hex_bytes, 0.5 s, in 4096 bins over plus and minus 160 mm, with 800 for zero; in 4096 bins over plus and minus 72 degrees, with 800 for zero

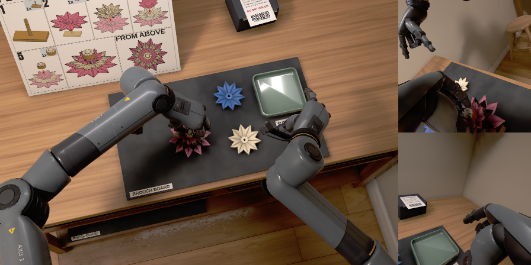R 238 1103 441, -18 89 41, 69 -19 70, 71, tips 17 -13 122, 29 105 124, 6 44 75, -13 40 67. L -10 1194 427, 3 100 -1, -99 4 17, 18, tips 17 -29 123, 25 -64 125, 6 -63 124, -13 -41 61. Camera 1280, 1 94 33, 100 -1 0

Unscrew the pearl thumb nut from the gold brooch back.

7FF80080080080080043C8008008008008008008008008008008008008137F17FC8017C82A2FA57F67E97FF80080C8018008008008008007F4
